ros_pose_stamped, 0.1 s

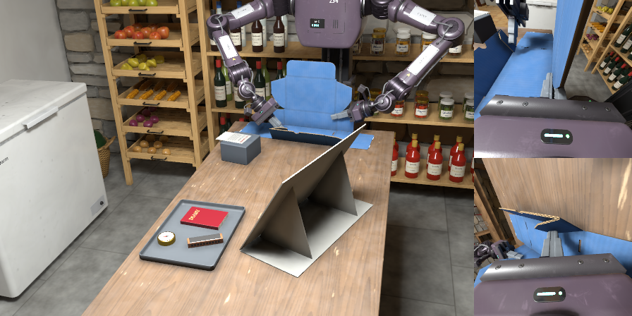R 487 -81 884, 2 70 -71, -2 -71 -70, 0. L 348 99 904, -1 -94 -35, -100 1 0, 3. Base. Camera 2255 529 1694, -81 -37 -45, -39 92 -6
right_pose: {position: {x: 0.4869, y: -0.0814, z: 0.8836}, orientation: {x: -0.924, y: 0.010, z: -0.004, w: 0.381}}
right_gripper: {position: 0.0000}
left_pose: {position: {x: 0.3484, y: 0.0986, z: 0.9042}, orientation: {x: 0.576, y: -0.584, z: 0.403, w: 0.406}}
left_gripper: {position: 0.0026}
base: {forward: 0.0000, left: 0.0000, turn_left: 0.000}

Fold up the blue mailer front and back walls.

right_pose: {position: {x: 0.4896, y: -0.0811, z: 0.8837}, orientation: {x: -0.925, y: 0.011, z: -0.005, w: 0.381}}
right_gripper: {position: 0.0003}
left_pose: {position: {x: 0.3493, y: 0.0992, z: 0.9033}, orientation: {x: 0.575, y: -0.584, z: 0.403, w: 0.406}}
left_gripper: {position: 0.0000}
